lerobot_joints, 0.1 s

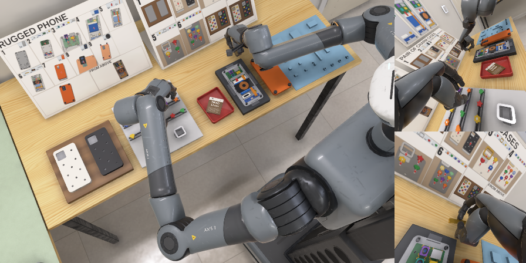R joints 51 47 -70 106 25 -79 94, 609 -108 47, 3 3 -100, 95 -32 2, 0, tips 17 35 107, 25 54 109, 6 44 68, -13 41 61. L joints 19 50 -12 108 84 -70 -31, 560 211 103, 3 -18 -98, -49 86 -17, 21, tips 17 -28 123, 25 -66 125, 6 -65 125, -14 -66 121. Torso joints 630. Base. Camera 62 438 1147, 32 -21 -93, -61 -79 -3
{"right_j1.pos": 51.0, "right_j2.pos": 47.1, "right_j3.pos": -69.6, "right_j4.pos": 105.7, "right_j5.pos": 25.1, "right_j6.pos": -79.0, "right_j7.pos": 93.5, "right_grip.pos": 0, "right_thumb_x.pos": 17.4, "right_thumb_y.pos": 35.2, "right_thumb_z.pos": 106.8, "right_index_x.pos": 24.5, "right_index_y.pos": 53.5, "right_index_z.pos": 108.9, "right_middle_x.pos": 5.6, "right_middle_y.pos": 43.9, "right_middle_z.pos": 67.9, "right_ring_x.pos": -13.3, "right_ring_y.pos": 41.4, "right_ring_z.pos": 60.8, "left_j1.pos": 18.8, "left_j2.pos": 50.4, "left_j3.pos": -12.0, "left_j4.pos": 108.2, "left_j5.pos": 83.6, "left_j6.pos": -70.0, "left_j7.pos": -31.2, "left_grip.pos": 21, "left_thumb_x.pos": 17.0, "left_thumb_y.pos": -28.3, "left_thumb_z.pos": 123.2, "left_index_x.pos": 25.2, "left_index_y.pos": -65.7, "left_index_z.pos": 124.7, "left_middle_x.pos": 5.6, "left_middle_y.pos": -65.1, "left_middle_z.pos": 124.7, "left_ring_x.pos": -14.3, "left_ring_y.pos": -66.1, "left_ring_z.pos": 121.1, "t1.pos": 629.6, "forward.pos": 0.0, "left.pos": 0.0, "turn_left.pos": 0.0}

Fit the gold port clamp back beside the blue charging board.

{"right_j1.pos": 49.1, "right_j2.pos": 47.0, "right_j3.pos": -71.2, "right_j4.pos": 113.2, "right_j5.pos": 22.4, "right_j6.pos": -86.7, "right_j7.pos": 100.4, "right_grip.pos": 1, "right_thumb_x.pos": 17.7, "right_thumb_y.pos": 38.4, "right_thumb_z.pos": 105.5, "right_index_x.pos": 24.5, "right_index_y.pos": 50.5, "right_index_z.pos": 107.3, "right_middle_x.pos": 5.6, "right_middle_y.pos": 43.9, "right_middle_z.pos": 67.8, "right_ring_x.pos": -13.2, "right_ring_y.pos": 41.0, "right_ring_z.pos": 61.0, "left_j1.pos": 18.8, "left_j2.pos": 50.3, "left_j3.pos": -12.1, "left_j4.pos": 108.2, "left_j5.pos": 83.5, "left_j6.pos": -69.9, "left_j7.pos": -31.3, "left_grip.pos": 22, "left_thumb_x.pos": 16.9, "left_thumb_y.pos": -28.8, "left_thumb_z.pos": 123.3, "left_index_x.pos": 24.9, "left_index_y.pos": -65.9, "left_index_z.pos": 124.8, "left_middle_x.pos": 5.6, "left_middle_y.pos": -65.0, "left_middle_z.pos": 124.5, "left_ring_x.pos": -14.6, "left_ring_y.pos": -66.1, "left_ring_z.pos": 121.2, "t1.pos": 630.4, "forward.pos": 0.0, "left.pos": 0.0, "turn_left.pos": 0.0}
